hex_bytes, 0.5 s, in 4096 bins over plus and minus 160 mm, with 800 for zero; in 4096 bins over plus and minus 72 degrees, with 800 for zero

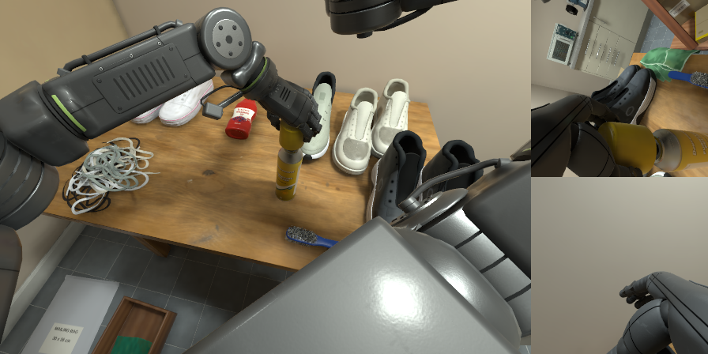R 72 101 468, -53 33 78, 79 -14 60, 81, tips 13 -10 103, 18 89 104, 3 90 105, -11 90 102, -24 88 86. L 52 310 328, 18 92 36, -89 0 45, 45, tips 12 -11 105, 18 -69 105, 3 -69 105, -10 -63 102, -23 -66 92. Camera 543, 0 82 58, 100 0 0

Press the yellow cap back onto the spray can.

8037FA8008008008000008008008008008008008008008008008008008008008008017F78008097F98039F4800800800800800800800800800800800800800800800
